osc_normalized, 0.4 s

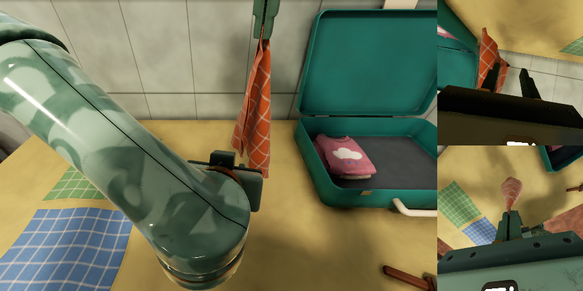R 522 -64 1200, 9 -1 -100, -34 -94 -2, 2. L 446 -17 984, 81 -15 -57, 19 98 -1, 40. Base. Head 0 42. Camera 202 0 1261, 74 0 -67, 0 -100 0

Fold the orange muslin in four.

[-0.001, 0.017, 0.002, 0.028, 0.015, -0.054, 0.96, -0.007, 0.057, -0.001, 0.056, 0.029, -0.056, 0.28, 0.000, 0.000, 0.000, 0.000, 0.000]
